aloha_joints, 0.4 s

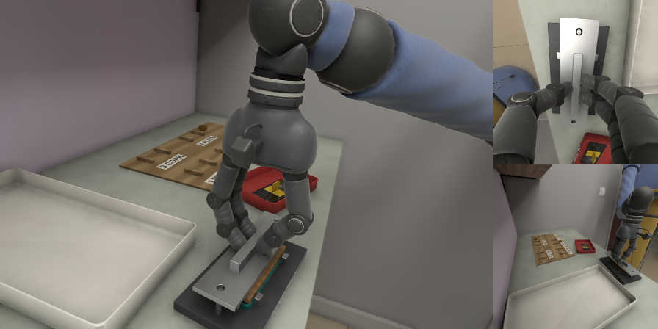R joints 26 -7 -14 80 0 -107 52, 837 -24 76, 0 -1 -100, 81 -58 0, 8, tips 0 -15 176, 15 15 177, -15 15 178. Torso joints 930. Base. Camera 919 308 318, -16 -91 -39, -99 13 11
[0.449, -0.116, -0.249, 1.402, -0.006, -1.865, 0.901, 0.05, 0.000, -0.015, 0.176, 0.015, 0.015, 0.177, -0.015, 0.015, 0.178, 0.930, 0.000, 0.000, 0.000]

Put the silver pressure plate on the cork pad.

[0.445, -0.115, -0.250, 1.389, -0.005, -1.848, 0.900, 0.00, 0.000, 0.006, 0.166, 0.015, -0.003, 0.170, -0.015, -0.002, 0.170, 0.930, 0.000, 0.000, 0.000]
